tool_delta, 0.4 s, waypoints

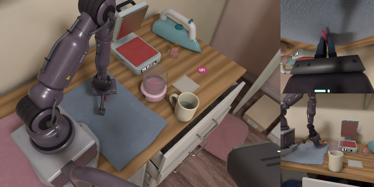R -128 751 548, -7 91 41, -99 0 -16, 9. Camera 792, 3 81 58, 100 -3 0

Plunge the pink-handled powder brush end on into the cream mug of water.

R513479421500551500495
